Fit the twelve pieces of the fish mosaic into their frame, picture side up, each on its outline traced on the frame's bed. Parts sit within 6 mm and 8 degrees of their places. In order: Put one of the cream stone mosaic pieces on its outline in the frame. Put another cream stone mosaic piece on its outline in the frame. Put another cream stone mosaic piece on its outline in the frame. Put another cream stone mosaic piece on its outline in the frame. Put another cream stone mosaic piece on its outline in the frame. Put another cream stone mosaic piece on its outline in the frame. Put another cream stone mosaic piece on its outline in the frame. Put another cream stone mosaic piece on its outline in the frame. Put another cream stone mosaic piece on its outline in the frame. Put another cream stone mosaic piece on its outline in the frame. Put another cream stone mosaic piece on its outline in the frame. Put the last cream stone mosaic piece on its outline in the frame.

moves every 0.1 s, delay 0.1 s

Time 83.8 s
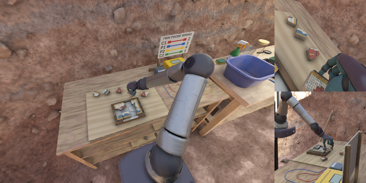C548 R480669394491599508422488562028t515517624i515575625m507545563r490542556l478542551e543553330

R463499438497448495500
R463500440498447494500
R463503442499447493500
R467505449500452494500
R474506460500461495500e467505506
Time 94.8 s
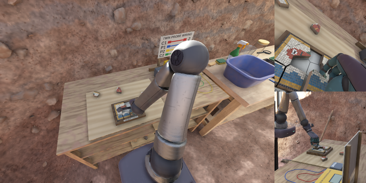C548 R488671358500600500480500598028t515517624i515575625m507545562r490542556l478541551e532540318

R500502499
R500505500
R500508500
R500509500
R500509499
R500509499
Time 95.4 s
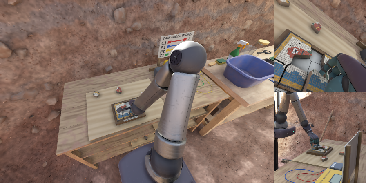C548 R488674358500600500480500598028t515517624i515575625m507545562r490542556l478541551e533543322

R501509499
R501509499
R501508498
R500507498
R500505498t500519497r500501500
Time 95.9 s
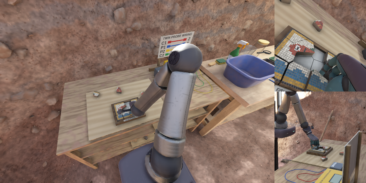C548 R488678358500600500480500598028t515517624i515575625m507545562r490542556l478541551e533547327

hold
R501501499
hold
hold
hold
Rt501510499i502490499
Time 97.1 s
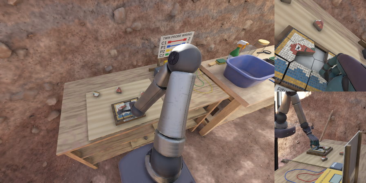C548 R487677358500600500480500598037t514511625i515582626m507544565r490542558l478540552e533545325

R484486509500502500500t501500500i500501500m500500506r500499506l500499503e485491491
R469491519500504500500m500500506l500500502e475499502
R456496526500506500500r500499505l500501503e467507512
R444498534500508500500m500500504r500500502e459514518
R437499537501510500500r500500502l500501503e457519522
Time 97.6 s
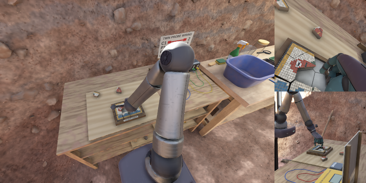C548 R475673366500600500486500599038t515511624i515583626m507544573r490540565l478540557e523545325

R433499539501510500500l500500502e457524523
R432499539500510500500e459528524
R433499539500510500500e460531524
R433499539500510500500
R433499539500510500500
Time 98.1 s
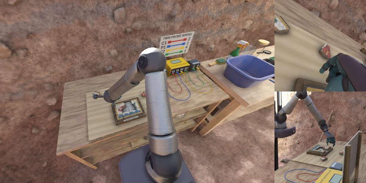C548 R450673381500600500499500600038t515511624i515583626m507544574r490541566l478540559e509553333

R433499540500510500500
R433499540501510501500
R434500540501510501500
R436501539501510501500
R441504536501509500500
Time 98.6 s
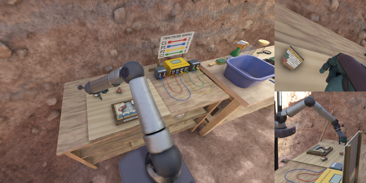C548 R419674399501600500515500599038t515511624i515583626m507544574r490541566l478540559e488575341

R453508529501507500500
R467510521501505501500
R482511512501503501500
R493509506
hold
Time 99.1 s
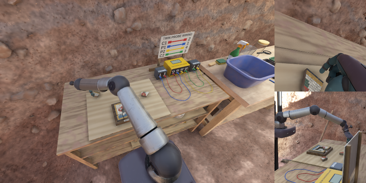C548 R406678407501600500522500598038t515511624i515583626m507544574r490541566l478540559e475592341

hold
R501500500
hold
hold
hold
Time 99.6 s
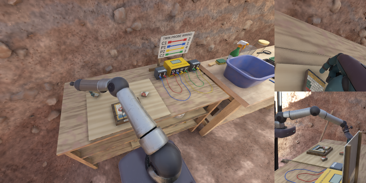C548 R405679407500600500522500598038t515511624i515583626m507544574r490541566l478540559e475592341

R501504499
R501510499
R501512499
R501509500
R502504500
hold
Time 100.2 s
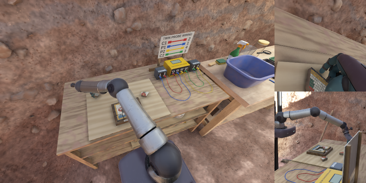C548 R405683407500600500522500598038t515511624i515583626m507544574r490541566l478540559e474595341

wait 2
R501499499
hold
Rt500504500i500495500
hold
Rt500504500
Rt500504500i500495500
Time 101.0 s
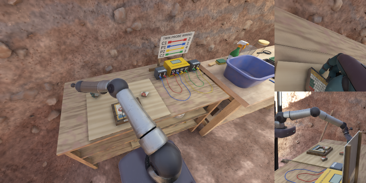C548 R405683407500600500522500598032t515514625i515578626m507544574r490541566l478540559e474595341

Rt500504500i500494500
Rt500504500i500494500
Rt500504500i500499500
Rt501506499i501493499m500500499
Rt501513498i502486497m500500497r500500497l501500498
Rt502519496i503479495
R501496499i502481495m500500497l501501497
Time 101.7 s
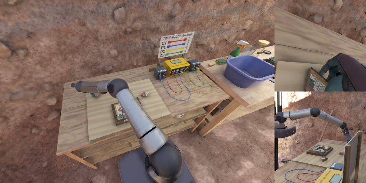C548 R405683407500600500522500598026t515518624i515574625m507544573r490541564l479540558e474595341

R501492499t501520496i502480495m500500497r500500497
R501485499t501519496m500500497l500500498
R502479500m500500497r500500497l500500498
R506474498500499501500
R513472496500497501500m500500497r500500497l500501498
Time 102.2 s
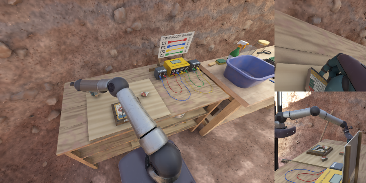C548 R405678407500600500522500598026t515518624i515573625m507544568r490540560l479540555e475593341

R525474491500494500500
R540478486500490500500
R553484481500486500500m500500497r500501498l500501498
R563490477500484500500
R568495475499483500500
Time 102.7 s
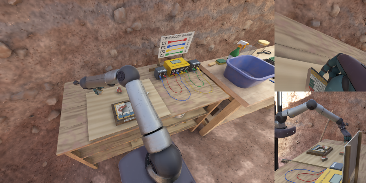C548 R421669402500600501508499600026t515518624i514573625m507544564r490541557l478542552e492573342

R569499474499482500500m500501499r499501499l500500499
R570500474499482500500
R570500474500481500500
R570500474500482500500
R570500474499482500500
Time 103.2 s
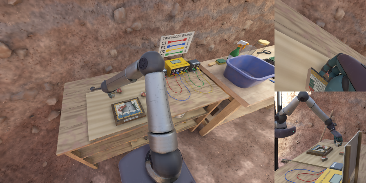C548 R449669392499600501482499598026t515518624i514573625m507545563r490542556l478542551e514556336

R567501474499482500500
R564503475499483500500
R555505478499485500500
R543506483499489500500
R528504489500493500500
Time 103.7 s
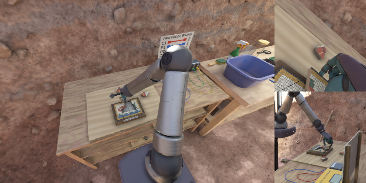C548 R473671383499600500460500592026t515518624i514573625m507545563r490542556l478542551e532549329

R515502494
hold
hold
hold
R500502500500499499500
R500504500
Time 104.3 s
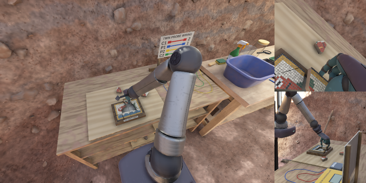C548 R477672382500600500457500590026t515518624i514573625m507545563r490542556l478542551e536549329

R500507500
R501509499
R502509498
R503509496
R503509496e510511508
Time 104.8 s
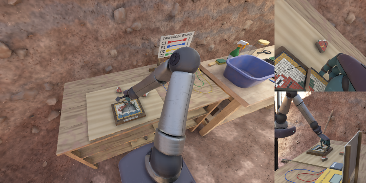C548 R477675382500600500457500590026t515518624i514573625m507545563r490542556l478542551e537552332

R502509496e509512508
R502509498
R501507500
R501505501t500519496r500501499
R501503501
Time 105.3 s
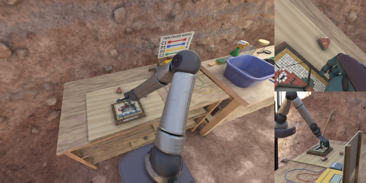C548 R477678381500600500457500590026t515518624i514573625m507545563r490542556l478542551e540556335

hold
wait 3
Rt500510499i501490499
Rt501500500i500499500
R500496499t500498500i500502500
R500493499t500496500i500504500
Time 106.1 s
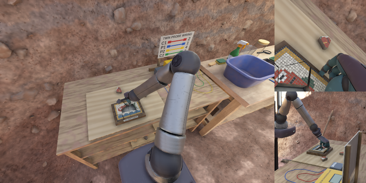C548 R477679381500600500457500590028t515517624i514574626m507545563r490543556l478542551e540557335

R500488499t500490500i500511500m500499503r500499502l500499501
R500485500t500487500i500514500m500499507r500498506l500500503
R496485507500503500500t501491500i501510500m500498507r500499504l500499504
R490487516500506500500m500499507r500499503l501497504
R480491532500512500500m500500505r500499505l501498505e463498504
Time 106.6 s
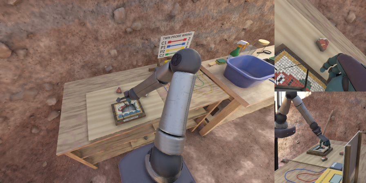C548 R477675383500600500458500591046t515504625i515588626m507543570r490541560l478541554e535552332

R472495545500518500500t500501500e456507513
R465498558500523500500r500500504e454519521
R461499564500525500500r500500502l500500502e456529527
R460502564500525500500e460538529
R463504559500524500500e464543529
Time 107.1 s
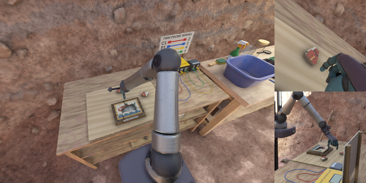C548 R464673403500600500484500599046t515505625i515588626m507544574r490540565l478539559e518559339

R471509547500520500500
R479511534501515500500m500500501l501500500
R489511519501509500500
R495509509
R499506502
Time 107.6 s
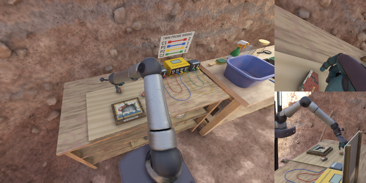C548 R454677419500600499507501600046t515505625i515588626m507544574r490540566l479539560e509572346

hold
hold
hold
hold
R501505500
R501510500
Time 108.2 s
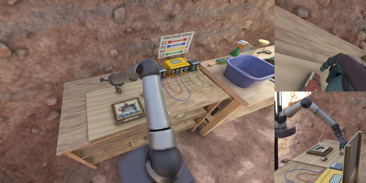C548 R454678420500600500508500600046t515505625i515588626m507544574r490540566l479539560e508572347

R501512500
R501509499
R501505499
hold
hold
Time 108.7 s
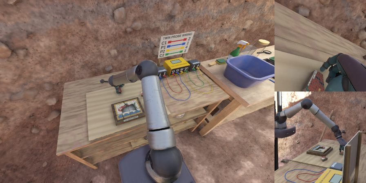C548 R454682420500600500508500600046t515505625i515588626m507544574r490540566l479539560e507575348

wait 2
Rt500504500i500496500
hold
Rt500504500i500496500
Rt500504500i500496500
Ri500496500
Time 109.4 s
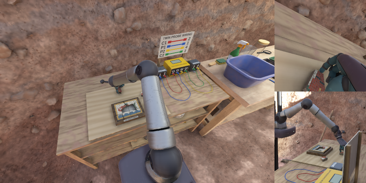C548 R454682420500600500508500600038t515510625i515583626m507544574r490540566l479539560e507575348

Rt500503500i500496500
Rt500503500i500495500
Rt500501500i500498500
Rt501509499i501491499m500500498r500501498l500500498
Rt501516498i501484498m500500497r500500497
R501496499t501519497i501482497l501500497
R501492500t501520497i502480497m500500497r500500497
R501485500t501520497i502480497m500500497r500500497l501501497
R501479500m500500497
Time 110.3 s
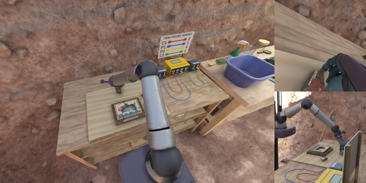C548 R454681420500600500508500600034t515513624i515580625m507544571r490540562l479539557e508574347

R502474496501498501500m500500497r500500497l500500498
R504473491502495501500m500500497l500500498
R507474482503489500500
R510477474505482500500m500500497r500501498l500501498
R513483465506474500500
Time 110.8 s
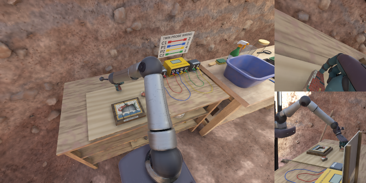C548 R455672417500600502501498600034t515513624i515580625m507544566r490540559l479540553e512564342

R516490458507468501500
R517496454506463502500m500501498r500501498l500501499
R517500452504460502500e555489490
R518501451502457502500
R518500452501455501500r499502499l500501499
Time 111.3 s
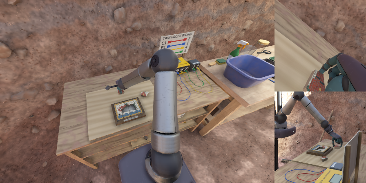C548 R461668401495599510455489589034t515513624i515580625m507545563r490541556l478541551e530556336

R517499454500452501500
R516498455499450499500
R516499455498447498500
R516499455498444496500
R515501456498443494500e500499500
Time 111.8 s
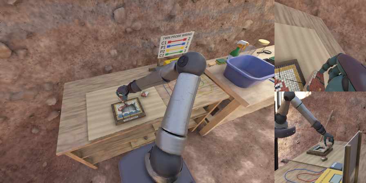C548 R466668384491599505412490547034t515513624i515580625m507545563r490543556l478542551e545557333

R514503459499444493500e491500504
R512505465500451494500e487502507
R509506473500461495500e488504508
R506505482500473497500
R503502490500485498500
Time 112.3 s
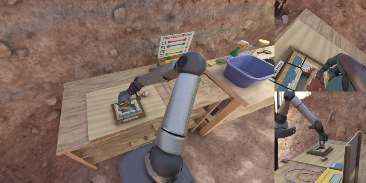C548 R472671367499600500404499472034t515513624i515580625m507545563r490543556l478542551e543557335

hold
R500499499
hold
hold
hold
hold
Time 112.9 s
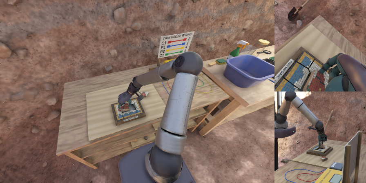C548 R473671365500600500407500463034t515513624i515580625m507545563r490543556l478542551e543558335

hold
R499499499
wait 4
R501502500501500500500
R501504499
R502506499
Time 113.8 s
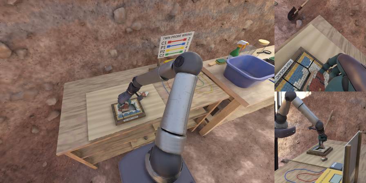C548 R473672365500600500407500463034t515513624i515580625m507545563r490543556l478542551e543558335

R501507499
R501507499
R500507499
R500506499
R500505499
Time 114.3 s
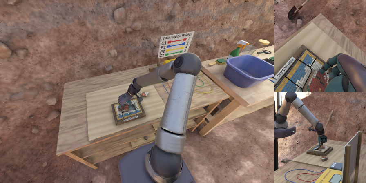C548 R473675365500600501407500463034t515513624i515580625m507545563r490543556l478542551e543560337

R500504499
R501503499
hold
hold
hold
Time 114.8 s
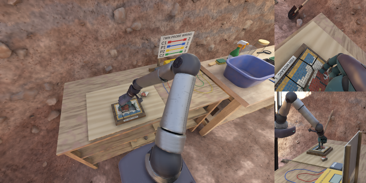C548 R473676365500600501407500463034t515513624i515580625m507545563r490543556l478542551e543561338

hold
Rt500510499i501490499
R500499499t500499500i500499500
R500496499t500498500i500502500
R501492500501501500500t500496500i500504500
R504490503501506500500t500495500i500506500m500499503r500499502l500499501
R508490508500512500500t500496500m500499506r501496503l501497503
R515493516500523500500r500499505l501498506
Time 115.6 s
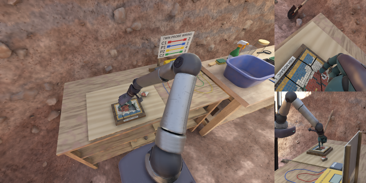C548 R473674366500600501406500466042t515508624i515585626m507544564r490542557l478542551e544559336

R522496523500532500500m500500506r500499504l501499504
R528499528500540501500m500500505r500502505l500500503
R531499532500545501500m500500505r500499505l500500502
R533500533500548501500
R533499535500549500500r500499503l500500502
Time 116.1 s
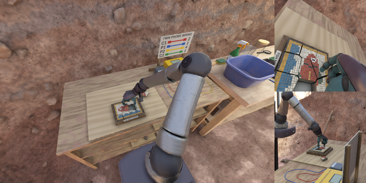C548 R482673376500600501401500515044t515506624i515587625m507544573r490541564l478540557e550556330

R533500534500549500500
R533499535500549500500
R533500534500549500500l501500501
R533499534500548500500
R533499534501548500500
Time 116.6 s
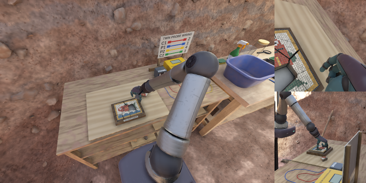C548 R496673391500600500434500575044t515506624i515587625m507544574r490540566l479540559e548552328

R532499534501548500500l500499501e459491505
R531501533501547499500e451494508
R528503531500543499500
R522507524500535499500
R516509518500525500500
